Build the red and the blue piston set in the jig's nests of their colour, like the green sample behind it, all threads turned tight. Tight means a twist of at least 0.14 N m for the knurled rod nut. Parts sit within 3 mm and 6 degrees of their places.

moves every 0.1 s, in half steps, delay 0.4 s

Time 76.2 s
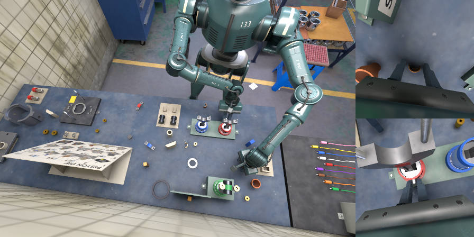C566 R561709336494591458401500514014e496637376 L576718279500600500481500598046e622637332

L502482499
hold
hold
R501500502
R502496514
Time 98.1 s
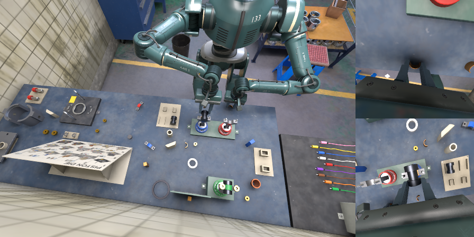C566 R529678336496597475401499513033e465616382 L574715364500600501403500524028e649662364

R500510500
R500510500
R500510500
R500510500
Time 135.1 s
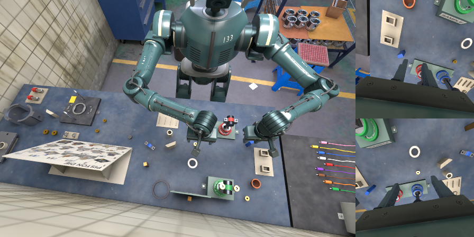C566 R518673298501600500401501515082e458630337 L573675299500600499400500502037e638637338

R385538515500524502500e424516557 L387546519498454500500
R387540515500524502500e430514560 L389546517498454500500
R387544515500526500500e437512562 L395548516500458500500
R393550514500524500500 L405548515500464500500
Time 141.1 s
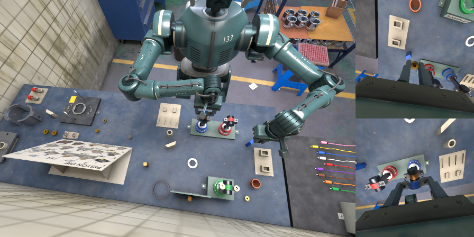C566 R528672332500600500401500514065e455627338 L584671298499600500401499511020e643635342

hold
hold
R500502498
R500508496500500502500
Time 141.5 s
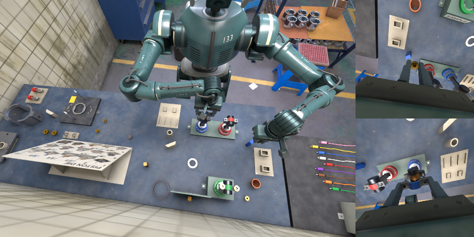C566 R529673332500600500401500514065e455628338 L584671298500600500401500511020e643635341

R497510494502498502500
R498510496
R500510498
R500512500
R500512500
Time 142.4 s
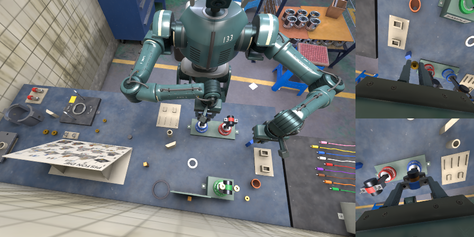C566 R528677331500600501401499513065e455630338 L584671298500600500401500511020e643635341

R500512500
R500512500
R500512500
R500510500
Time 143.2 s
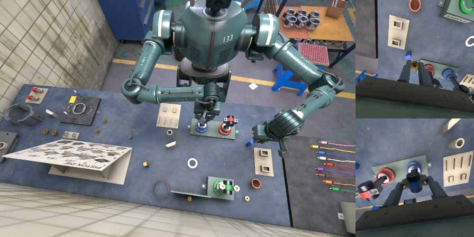C566 R528682331500600501401499513065e455633338 L584671298500600500401500511020e643635341

hold
hold
hold
R500500500500500500517
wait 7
R500496500 L498498502500498500500
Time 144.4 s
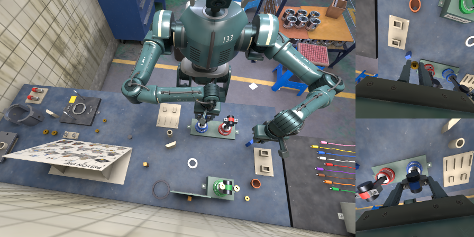C566 R528682331500600501401499513065e455633338 L584671298500600500401500511020e643635341

R500480500 L492496515500488500500
R498464500 L483492530500474500500
R486456502 L477490543500450500500e504480502
R466456504500500500460 L471488548500430500500e506478501
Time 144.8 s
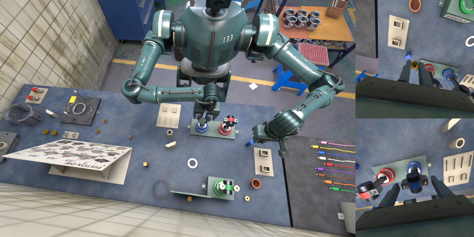C566 R528682331500600501401499513082e455633338 L584671298500600500401500511020e643635341

R430468506500498500460 L469488550500418500500e500488498
R400482507500494500460 L468490552500416500500e493500495
R380494510500492500465 L468490552500414500500e495486494
R377502512500488502500 L468494552500414500500e493476493
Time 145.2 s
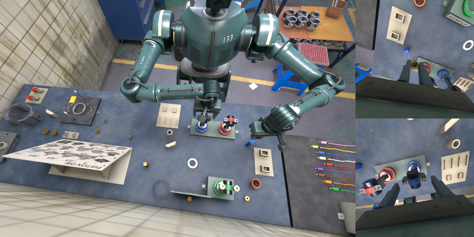C566 R526674331500600500401500513082e452629339 L580670305500600500401500484020e643632342

R376506510500488502500 L472496552500414500500e495480494
R376508510502486500500 L471500548500422500500
R375512512502486500500 L476508539500444500500
R375514512500486502500 L483514528500466500500
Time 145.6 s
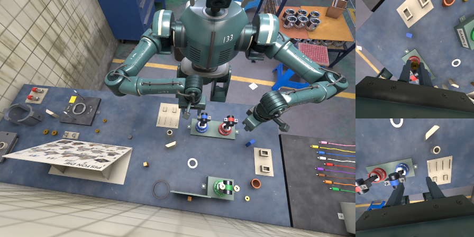C566 R509671332500600500400500509053e436628347 L574668314500600500423499437020e642631341

R376516510500488502500 L492510515500484500500
R376518510500488502500
R376518510500486500500 L500502500
R376518510500486500500
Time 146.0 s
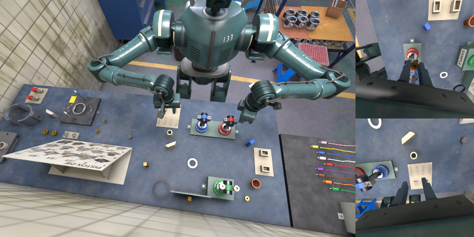C566 R482673335500600500400500499036e416629366 L568668324500600500466500406020e641629339

R377520512502486502500
R378522510500486502500
R378524510500486500500
R377526512500486500500
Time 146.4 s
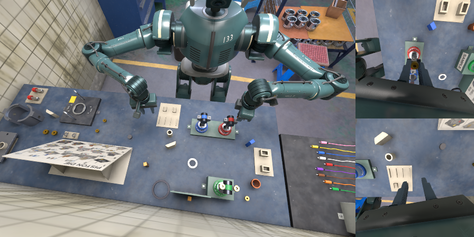C566 R456676337500600500400500490036e404629389 L567670326500600500472500404020e640629339

R379528512500486500500
R381532512500488502500
R380536510500488502500
R384542509500488500500
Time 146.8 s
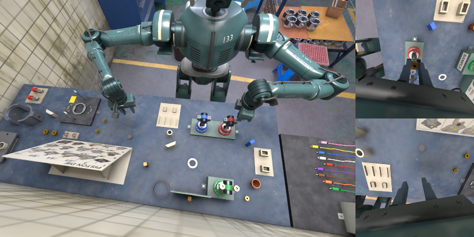C566 R427681339500600500402500479036e401627410 L567670326500600500472500404020e640629339

R392548510500490500500
R408554508500492502500
R438552505
R468542502
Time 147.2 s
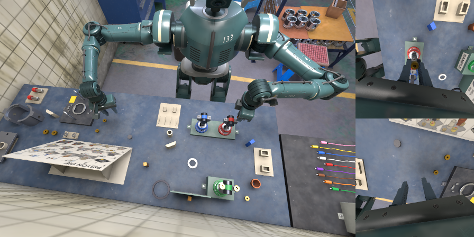C566 R405687341500600500404500472036e401626415 L567670326500600500472500404020e640629339

R490524501500498500500
hold
R502500498
hold
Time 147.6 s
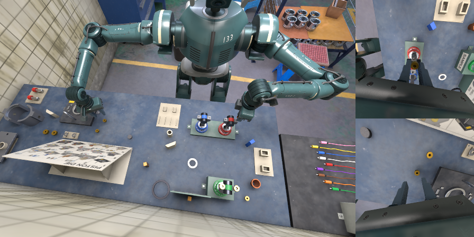C566 R385698343500600500406500466036e401627414 L567670326500600500472500404020e640629339

hold
L500504500
L500510502502500502500
L500512502
L500512502
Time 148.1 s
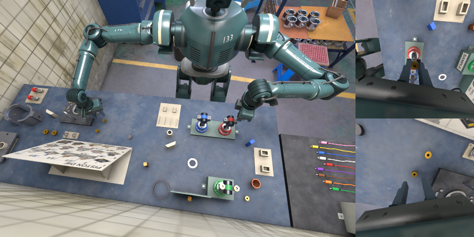C566 R384701343500600500406500466036e401628414 L567670326500600500472500404020e640629339

L500512502
L500512502
L500512500
L500512500
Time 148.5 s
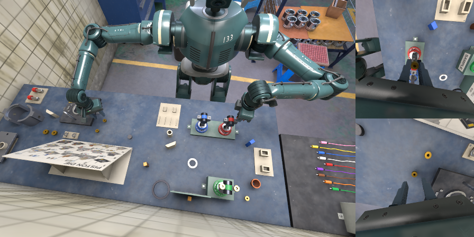C566 R384701343500600500406500466036e401628414 L567671326499600501472500404020e640630339

L500510500
L498510500
L498512500
L500512502
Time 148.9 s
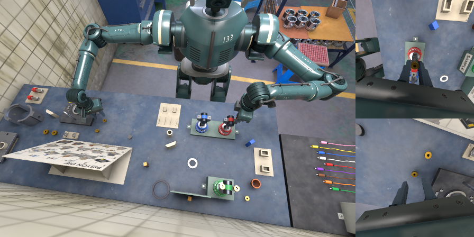C566 R384701343500600500406500466036e401628414 L567674326499600501472500404020e641632340

L500500500
hold
hold
hold
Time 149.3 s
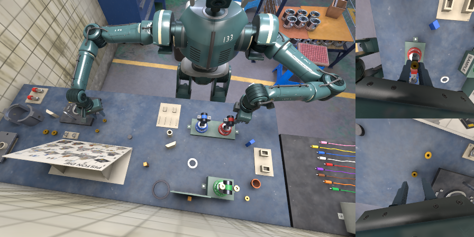C566 R384701343500600500406500466036e401628414 L567676326499600501472500404020e641633340

hold
hold
L500498500500546502500
L500498500500594502500
L500500502500616502500
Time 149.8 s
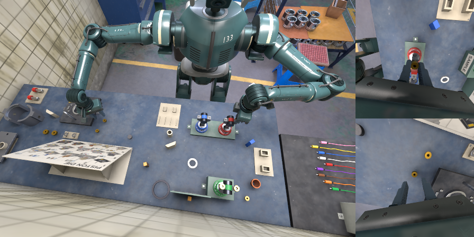C566 R384701343500600500406500466036e401628414 L567676326499600501472501404020e641633340

L500500502500618502500
L500500500500618502500
L500500500500618502500e500496500
L500500500500618502500
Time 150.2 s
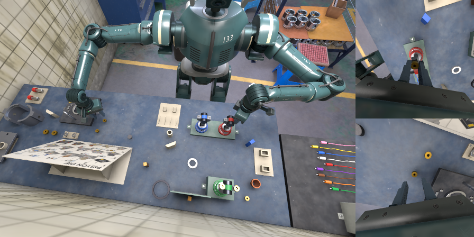C566 R384701343500600500406500466036e401628414 L567676326499600501435500424019e641633340

L500500500500618502500
L500500500500618502500
L500500500500618502500
L498500500500618502500e498496498
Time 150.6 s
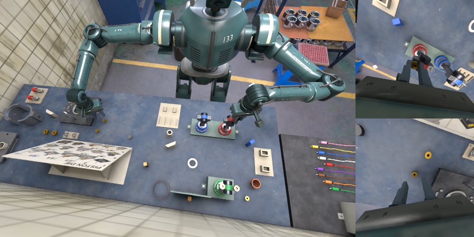C566 R384701343500600500406500466036e401628414 L567676326499600501400499500019e641633340

L498500500500618502500
L500500500500618504500
L500500500500618504500
L500500500500618502500
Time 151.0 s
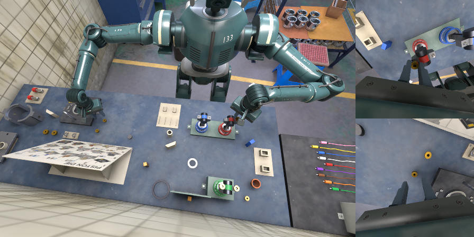C566 R384701343500600500406500466036e401628414 L567676326499600501434498575019e641634340

L500500500498618502500
L500500500498618502500e504494502
L500500500500618502500
L500500500500618502500
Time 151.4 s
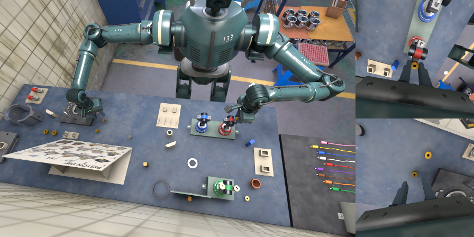C566 R384701343500600500406500466036e401628414 L567676326499600501513499599019e641634340

L500500500500618502500
L500500500498618502500
L500500500498618502500
L498500500500618502500e502494500
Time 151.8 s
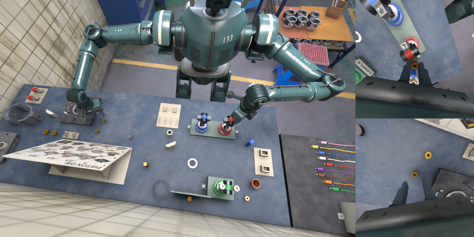C566 R384701343500600500406500466036e401628414 L567676326499600501583500555019e641633340

L498500500500620502500
L500500500500620504500
L500500500500610504500
L500500500500570502500
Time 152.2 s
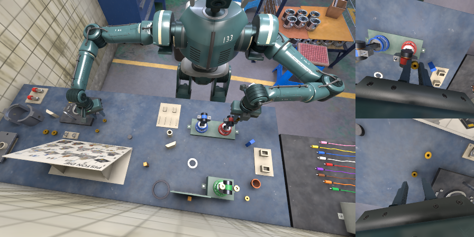C566 R384701343500600500406500466036e401628414 L567676326499600501596501473019e641634340

L498500500500528500500
hold
L500500500
L500500500500500500510
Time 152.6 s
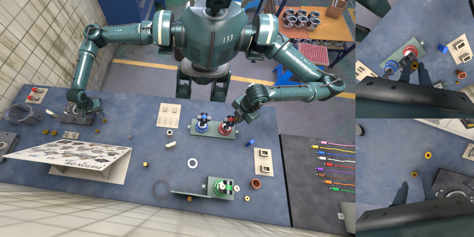C566 R384701343500600500406500466036e401628414 L567676326499600501545501411019e641633340

L500500500500500500509
hold
hold
L500500500500492500500
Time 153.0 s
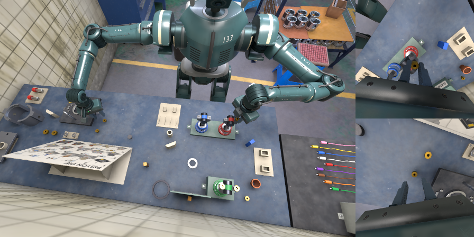C566 R384701343500600500406500466036e401628414 L567676326499600501543501410019e641634340

L500500500500452500500
L500500500500410500500
L500500500500388498500e502494500
L500500500502384498500
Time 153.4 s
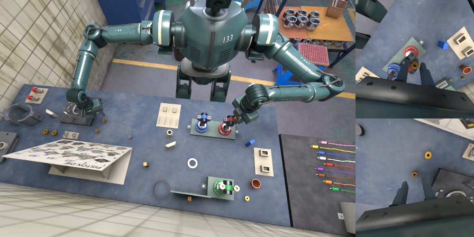C566 R384701343500600500406500466036e401628414 L567676326499600501543501410028e641634340

L500500500502384498500
L500500502500384498500
L500500500500384498500
L500500500500384498500
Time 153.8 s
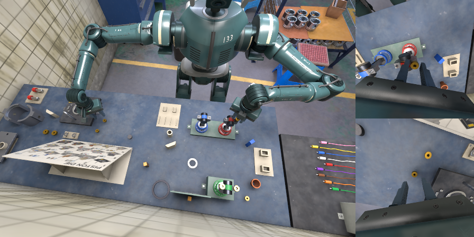C566 R384701343500600500406500466036e401628414 L567676326499600501588501453028e641633340

L500500500500382498500e500498500
L500500500500382498500
L500500500500384498500
L500500500500384498500
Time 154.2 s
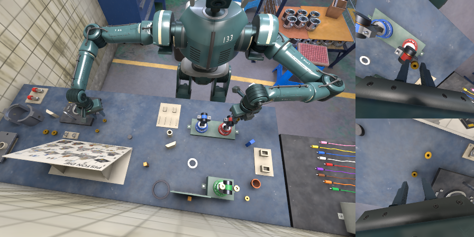C566 R384701343500600500406500466036e401628414 L567676326499600501594501535028e641634340

L500500500500384498500e502496500
L500500500500382500500
L500500500500382500500
L500500500502384498500
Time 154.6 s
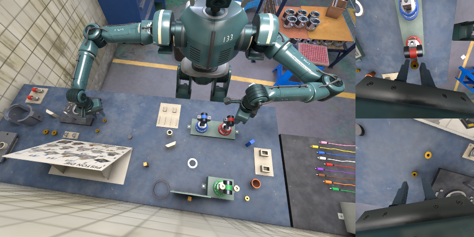C566 R384701343500600500406500466036e401628414 L567676326499600501536499593028e641634340

L500500500502384498500
L500500500500384498500e500494500
L500500500500384498500
L500500500500384498500
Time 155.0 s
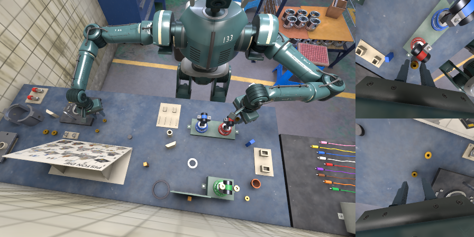C566 R384701343500600500406500466036e401628414 L567676326499600501445498583028e641634340

L500502500500382498500
L500500500500382498500
L500500500500384500500e502498502
L500500500500384500500
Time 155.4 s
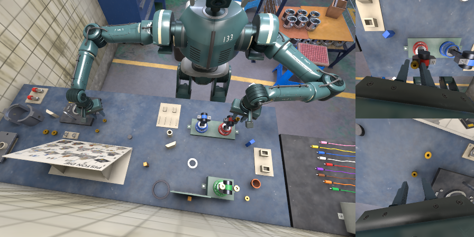C566 R384701343500600500406500466036e401628414 L567676326499600501401499514028e641633340

L500500500500384498500
L500498500500390498488
L500500500500430500500
L500500500500472500500
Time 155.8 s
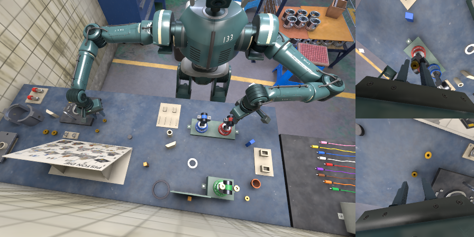C566 R384701343500600500406500466036e401628414 L567677326499600501417500444028e641634340

hold
L500500500500508500500
L500502500500548500496e502490500
L500502500500590502500
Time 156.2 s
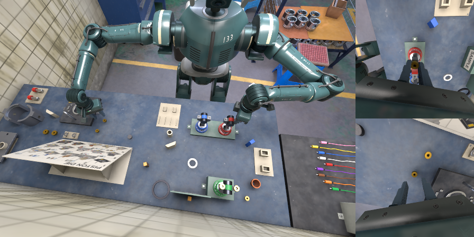C566 R384701343500600500406500466036e401628414 L567676326499600501466500406019e641634340

L500502500500612502500
L500502500500616502500
L500502500500618502500
L500502500500618502500
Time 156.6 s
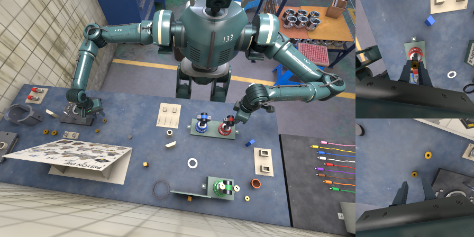C566 R384701343500600500406500466036e401628414 L567676326499600501438500421019e641633340

L500502500500618502500
L498502500500616502500
L498500500500616502500e498496498
L500502500500618502500
